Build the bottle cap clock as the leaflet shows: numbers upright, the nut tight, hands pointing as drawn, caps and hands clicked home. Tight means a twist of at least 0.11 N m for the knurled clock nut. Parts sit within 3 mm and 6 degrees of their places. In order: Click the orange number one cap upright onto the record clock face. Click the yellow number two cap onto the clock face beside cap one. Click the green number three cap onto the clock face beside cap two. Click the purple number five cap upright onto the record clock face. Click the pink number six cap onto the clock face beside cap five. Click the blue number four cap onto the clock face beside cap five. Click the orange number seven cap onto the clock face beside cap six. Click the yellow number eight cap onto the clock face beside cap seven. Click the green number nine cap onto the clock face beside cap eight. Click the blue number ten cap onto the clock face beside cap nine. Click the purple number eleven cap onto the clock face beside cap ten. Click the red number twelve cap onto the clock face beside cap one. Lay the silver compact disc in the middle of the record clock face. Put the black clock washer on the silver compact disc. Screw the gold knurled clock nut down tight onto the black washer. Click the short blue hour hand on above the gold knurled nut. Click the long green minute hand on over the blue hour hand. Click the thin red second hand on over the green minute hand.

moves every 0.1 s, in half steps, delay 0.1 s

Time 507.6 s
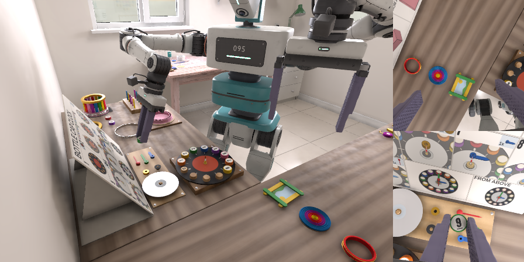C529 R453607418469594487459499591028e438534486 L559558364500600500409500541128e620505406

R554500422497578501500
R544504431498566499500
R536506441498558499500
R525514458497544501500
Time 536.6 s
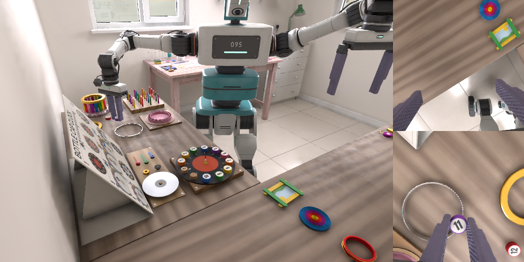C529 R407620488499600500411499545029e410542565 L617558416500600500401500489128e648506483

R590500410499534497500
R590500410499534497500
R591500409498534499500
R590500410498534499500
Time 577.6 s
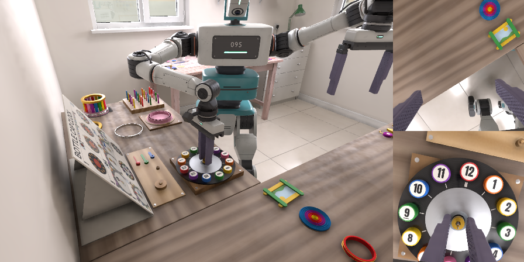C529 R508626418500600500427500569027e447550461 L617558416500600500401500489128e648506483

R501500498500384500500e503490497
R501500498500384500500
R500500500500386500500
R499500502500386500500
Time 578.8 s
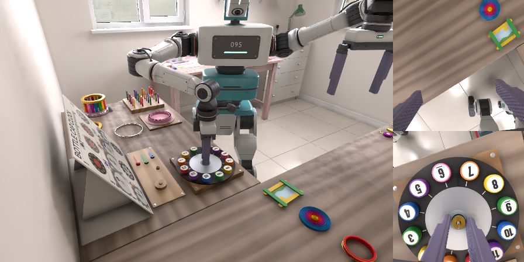C529 R508626418500600500528500404027e447547461 L617558416500600500401500489128e648506483

R500500500500386500500
R500500500500386500500
R501500498500384500500
R500500500500384500500
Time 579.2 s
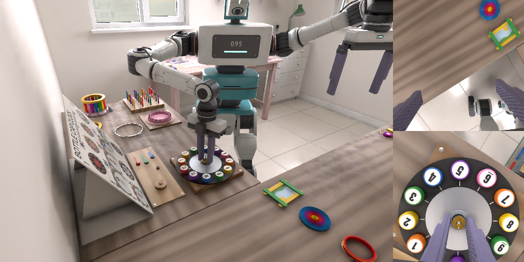C529 R508626418500600500591500460027e447547461 L617559416500600500401500489128e648506483

R500500500500384500500
R500500500500394500485
R500500500499434502500
R500500500499476502500
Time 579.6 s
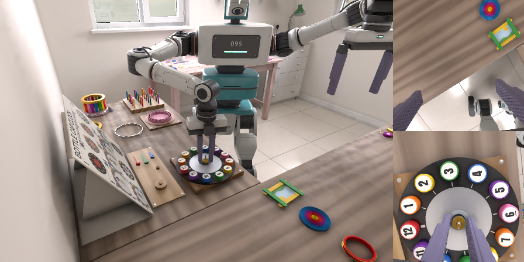C529 R508626418500600500596500530027e447546461 L617558416500600500401500489128e648505483

R500500500500496500500
R500500500
hold
R500500500500508500500
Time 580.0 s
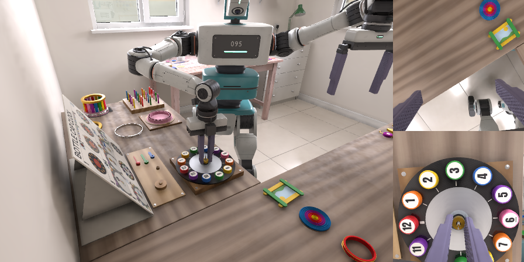C529 R508626418500600500595500531021e447546461 L617558416500600500401500489128e648505483

R500500500500548500500
R500500500500590500500e497496501
R500500500500608500500
R500500500500612500500
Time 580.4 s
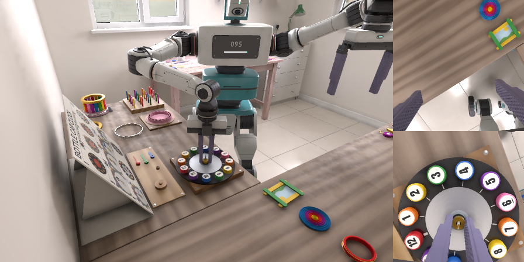C529 R508626418499600500597501476021e447546460 L618559416500600500401500489128e648506483

R500500500498612499500
R500500500498612499500
R500500500501612498500
R500500500501614498500
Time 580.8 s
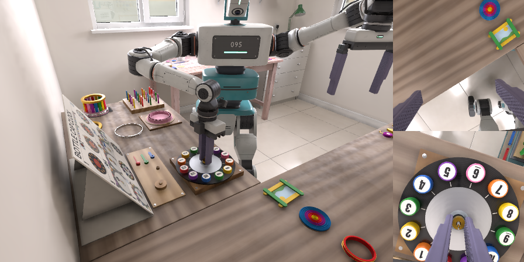C529 R508626418500600500547500412021e447547461 L617558416500600500401500489128e648506483

R500500500498614499500e497496501
R499500502498612499500
R499500502500612500500
R500500500500612500500
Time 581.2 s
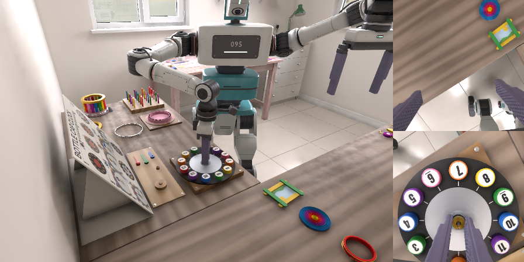C529 R508626418500600500464500407021e447547461 L617558416500600500401500489128e648506483

R500500500500612500500
R500500500500612500500
R500500500500614500500
R500500500500614500500
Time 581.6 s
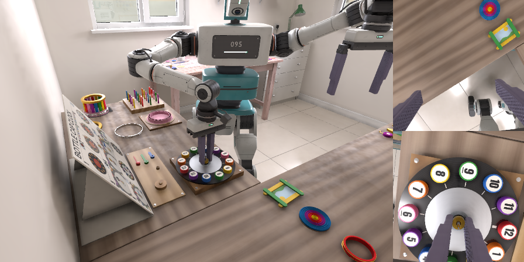C529 R508626418500600500406500466021e447549461 L617558416500600500401500489128e648506483

R500500500500612500500e497498501
R500500500500612500500
R500500500500612500500
R500500500500612500500
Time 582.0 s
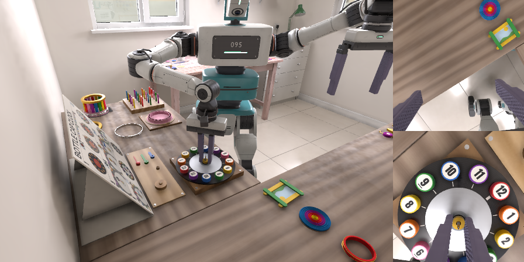C529 R508626418500600500412500548021e447549461 L618558416500600500401500489128e648506483

R500500500500614500500
R500500500500614500500
R500500500500612500500
R500500500500604500500
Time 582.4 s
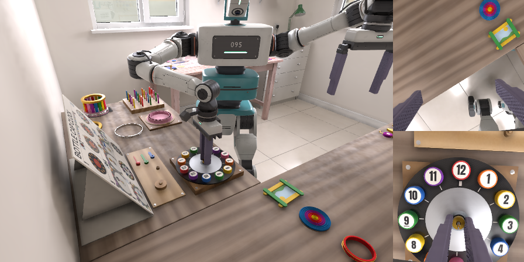C529 R508626418500600500478500598021e447550461 L617558416500600500401500489128e648506483

R500500500500566500500e500496500
hold
hold
R500500500500500500500
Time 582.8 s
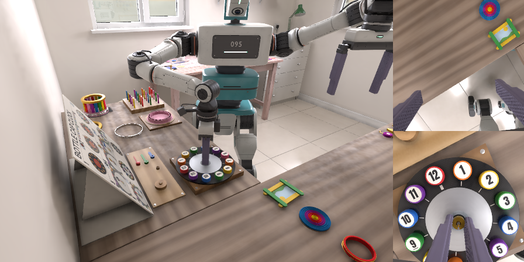C529 R508626418500600500507500600021e447550461 L617558416500600500401500489128e648506483

R500500500500500500510
R500500500500500500506
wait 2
R500500500500492500500
R500500500500452500500
